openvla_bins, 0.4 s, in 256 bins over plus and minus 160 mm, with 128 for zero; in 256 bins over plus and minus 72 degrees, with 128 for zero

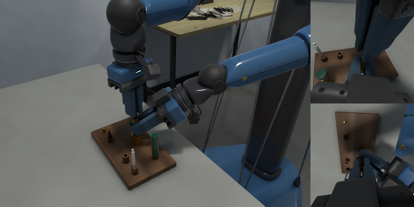R -51 13 628, 2 84 54, 70 -40 59, 12. L -48 58 658, -84 52 16, -17 -53 83, 13. Base. Camera 473, -3 -84 -54

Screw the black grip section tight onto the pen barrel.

128 128 128 131 197 172 0 128 128 128 128 128 128 1 128 128 128
